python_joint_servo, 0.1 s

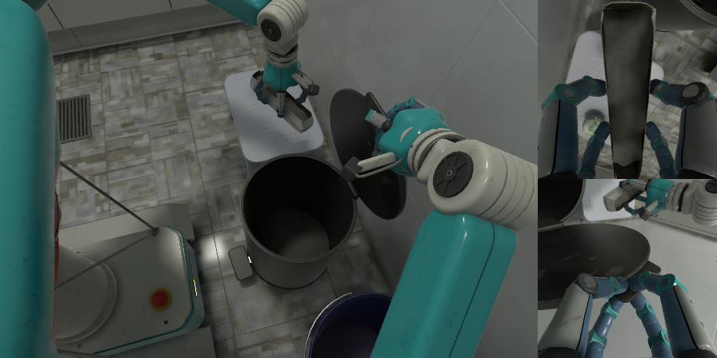R joints 82 28 -30 86 77 -73 6, 613 34 609, 12 76 -64, 60 45 66, 5, tips 0 -9 120, 11 0 120, 0 10 121, -10 0 120. L joints 66 60 -49 102 67 -85 122, 535 280 396, 3 -2 -100, -33 -94 1, 57, tips 0 36 123, 34 0 123, 0 -35 123, -36 0 123. Torso joints 38. Camera 371 -202 1015, 12 43 -90, 97 -26 1
right.servo_j([1.437, 0.487, -0.529, 1.499, 1.343, -1.268, 0.111])
right.gripper.move(0.005)
right.move_thumb(0.000, -0.009, 0.120)
right.move_index(0.011, 0.000, 0.120)
right.move_middle(0.000, 0.010, 0.121)
right.move_ring(-0.010, 0.000, 0.120)
left.servo_j([1.149, 1.047, -0.860, 1.772, 1.177, -1.491, 2.129])
left.gripper.move(0.057)
left.move_thumb(0.000, 0.036, 0.123)
left.move_index(0.034, 0.000, 0.123)
left.move_middle(0.000, -0.035, 0.123)
left.move_ring(-0.036, 0.000, 0.123)
torso.move(0.038)

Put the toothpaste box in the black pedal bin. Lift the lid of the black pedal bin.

right.servo_j([1.432, 0.491, -0.529, 1.498, 1.336, -1.266, 0.115])
right.gripper.move(0.000)
right.move_thumb(0.000, -0.004, 0.117)
right.move_index(-0.002, 0.001, 0.113)
right.move_middle(0.001, -0.003, 0.113)
right.move_ring(0.001, 0.001, 0.113)
left.servo_j([1.169, 1.035, -0.854, 1.928, 1.175, -1.555, 2.283])
left.gripper.move(0.042)
left.move_thumb(0.000, 0.025, 0.119)
left.move_index(0.018, 0.000, 0.118)
left.move_middle(0.000, -0.018, 0.118)
left.move_ring(-0.019, 0.000, 0.118)
torso.move(0.037)
